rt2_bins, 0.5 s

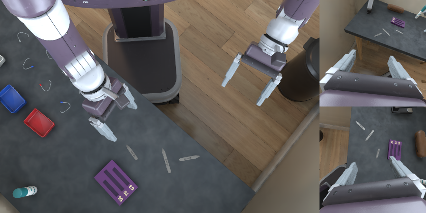R 431 -32 137, 44 28 -85, 82 -52 25, 94. L 372 298 133, 64 -43 -64, -55 -83 1, 94. Camera 553 65 882, -20 1 -98, 7 100 0

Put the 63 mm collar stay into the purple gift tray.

0 168 195 115 105 152 161 0 128 128 128 128 128 128 0
